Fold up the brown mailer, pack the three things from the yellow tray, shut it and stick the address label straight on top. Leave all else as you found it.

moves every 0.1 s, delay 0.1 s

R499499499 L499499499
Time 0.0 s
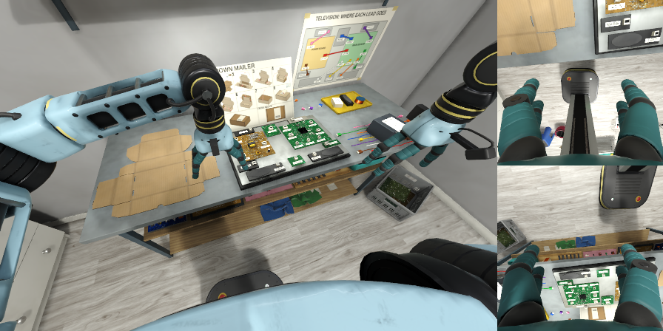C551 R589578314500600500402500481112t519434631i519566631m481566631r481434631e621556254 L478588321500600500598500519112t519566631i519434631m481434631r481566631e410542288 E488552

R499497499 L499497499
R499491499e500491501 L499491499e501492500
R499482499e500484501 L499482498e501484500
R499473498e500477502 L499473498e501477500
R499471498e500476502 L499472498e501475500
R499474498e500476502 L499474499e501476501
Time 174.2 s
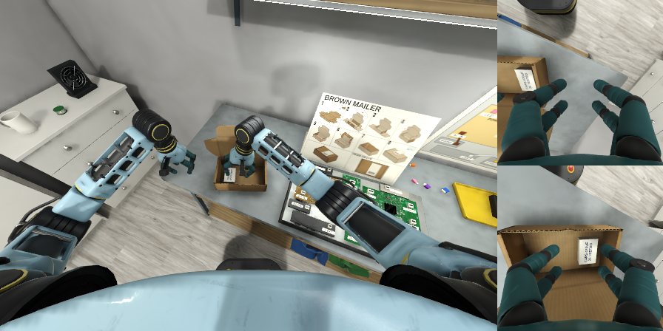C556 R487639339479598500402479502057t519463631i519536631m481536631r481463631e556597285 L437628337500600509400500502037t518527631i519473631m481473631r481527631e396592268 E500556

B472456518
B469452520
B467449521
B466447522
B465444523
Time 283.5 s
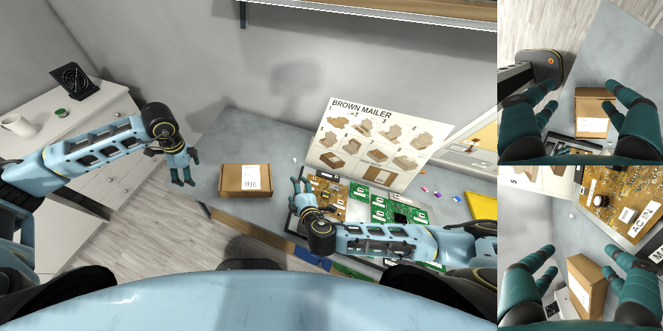C556 R542640318500555584500584445070t519457631i519543631m481542631r481457631e612583258 L447620325500600500500500600070t518543631i519458631m481457631r481543631e386567280 E500556

R500499499
hold
R500499499
hold
hold
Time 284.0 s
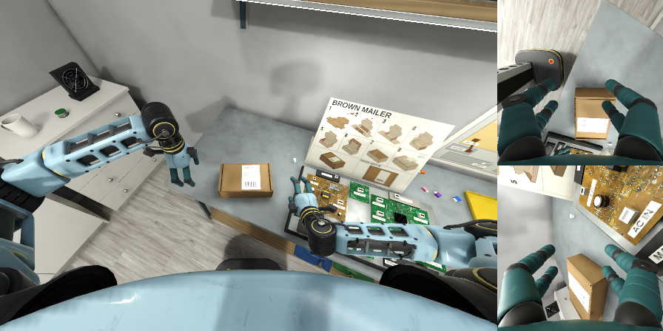C556 R542640318500555584500584445070t519457631i519543631m481542631r481457631e612583258 L447620325500600500500500600070t518543631i519458631m481457631r481543631e386567280 E500556

hold
hold
hold
hold
hold
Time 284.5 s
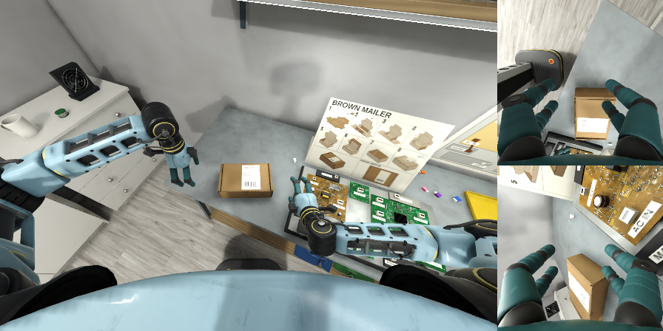C556 R542640317500555584500584445070t519457631i519543631m481542631r481457631e612583258 L447620325500600500500500600070t518543631i519458631m481457631r481543631e386567280 E500556

done
